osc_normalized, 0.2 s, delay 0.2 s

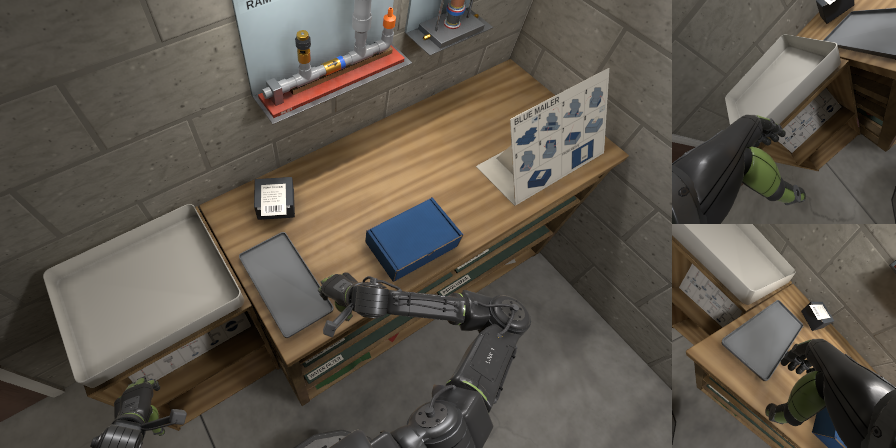R 410 -237 921, -5 -2 -100, 98 17 -6, 62, tips 15 8 124, 21 85 125, 4 85 125, -13 86 122, -27 88 109. L 415 236 914, -6 1 -100, -98 17 6, 83, tips 15 2 125, 21 -96 125, 4 -95 125, -12 -96 121, -28 -97 106. Base. Camera 74 -24 1990, 44 -27 -86, -52 -85 0

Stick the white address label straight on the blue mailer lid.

[0.000, 0.000, 0.000, 0.000, 0.000, 0.000, -0.30, 0.000, 0.000, 0.000, 0.000, 0.000, 0.000, 0.000, 0.000, 0.000, 0.000, 0.000, 0.000, 0.000, 0.000, 0.000, 0.000, 0.000, 0.000, 0.000, 0.000, 0.000, -0.72, 0.000, 0.000, 0.000, 0.000, 0.000, 0.000, 0.000, 0.000, 0.000, 0.000, 0.000, 0.000, 0.000, 0.000, 0.000, 0.006, 0.110, 0.001]
